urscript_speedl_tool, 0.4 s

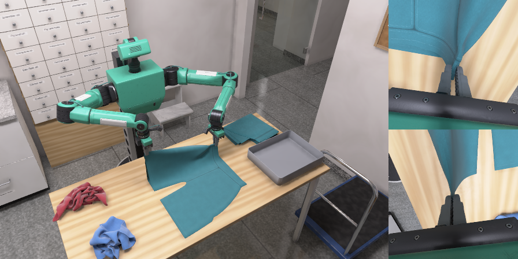R -275 1148 1258, 1 100 -1, 52 -1 -86, 2. L 120 1262 1465, 0 100 1, -52 -1 85, 8. Base. Camera 1369, -1 62 79, 100 1 0

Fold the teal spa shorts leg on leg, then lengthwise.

speedl(in_tool([0.000, -0.002, -0.001, 0.00, 0.00, 0.00]), a=5) # right
rq_move(255) # right
speedl(in_tool([0.000, 0.002, -0.001, 0.00, 0.00, 0.00]), a=5) # left
rq_move(243) # left
set_base([0.060, 0.000, 0.000])
